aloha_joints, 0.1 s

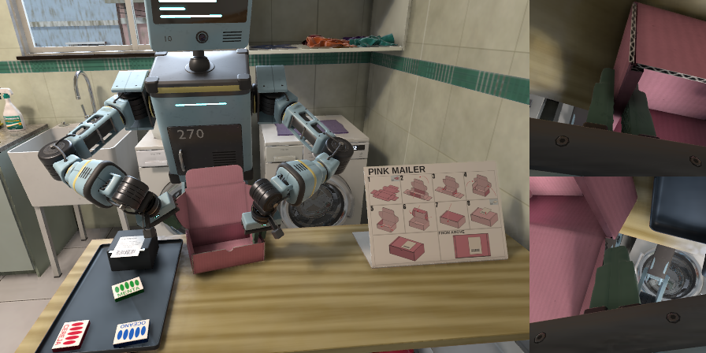R joints 88 32 -83 91 110 -83 40, 400 -80 895, -50 38 -78, 11 -86 -49, 0. L joints 76 38 -76 98 83 -91 72, 402 168 819, -32 -11 -94, 26 -96 3, 9. Torso joints 460. Base. Camera 1302 138 1440, -91 6 -40, 7 100 -2
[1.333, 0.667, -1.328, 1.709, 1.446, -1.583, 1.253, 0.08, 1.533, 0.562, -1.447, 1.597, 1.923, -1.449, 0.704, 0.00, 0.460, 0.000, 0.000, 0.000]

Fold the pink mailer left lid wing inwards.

[1.334, 0.658, -1.339, 1.706, 1.436, -1.594, 1.265, 0.00, 1.603, 0.397, -1.481, 1.469, 1.959, -1.584, 0.797, 0.00, 0.460, 0.000, 0.000, 0.000]
